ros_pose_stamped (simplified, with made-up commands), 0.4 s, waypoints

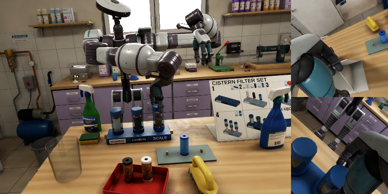R 667 220 166, 0 -1 -100, -97 -25 0, 56, tips 22 19 153, 30 97 154, 6 95 155. L 505 476 352, 1 -1 -100, -96 -26 -1, 46, tips 21 -25 153, 30 -91 155, 5 -92 154. Base. Camera 1613 166 522, -95 0 -31, 2 100 -7
right_pose: {position: {x: 0.6670, y: 0.2198, z: 0.1658}, orientation: {x: 0.791, y: -0.612, z: 0.005, w: 0.003}}
right_gripper: {position: 0.0562}
right_thumb: {thumb_x: 0.0222, thumb_y: 0.0191, thumb_z: 0.1533}
right_index: {index_x: 0.0302, index_y: 0.0968, index_z: 0.1544}
right_middle: {middle_x: 0.0058, middle_y: 0.0946, middle_z: 0.1548}
left_pose: {position: {x: 0.5053, y: 0.4759, z: 0.3515}, orientation: {x: 0.795, y: -0.606, z: 0.004, w: 0.000}}
left_gripper: {position: 0.0463}
left_thumb: {thumb_x: 0.0215, thumb_y: -0.0247, thumb_z: 0.1530}
left_index: {index_x: 0.0297, index_y: -0.0912, index_z: 0.1550}
left_middle: {middle_x: 0.0054, middle_y: -0.0915, middle_z: 0.1545}
base: {forward: 0.0000, left: 0.0000, turn_left: 0.000}

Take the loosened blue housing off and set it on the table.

right_pose: {position: {x: 0.6653, y: 0.2184, z: 0.1660}, orientation: {x: 0.452, y: -0.892, z: 0.000, w: 0.002}}
right_gripper: {position: 0.0628}
right_thumb: {thumb_x: 0.0220, thumb_y: 0.0157, thumb_z: 0.1532}
right_index: {index_x: 0.0300, index_y: 0.0993, index_z: 0.1545}
right_middle: {middle_x: 0.0057, middle_y: 0.0996, middle_z: 0.1540}
left_pose: {position: {x: 0.5057, y: 0.4749, z: 0.3520}, orientation: {x: 0.795, y: -0.606, z: 0.004, w: 0.000}}
left_gripper: {position: 0.0464}
left_thumb: {thumb_x: 0.0214, thumb_y: -0.0242, thumb_z: 0.1530}
base: {forward: -0.0001, left: 0.0001, turn_left: 0.001}
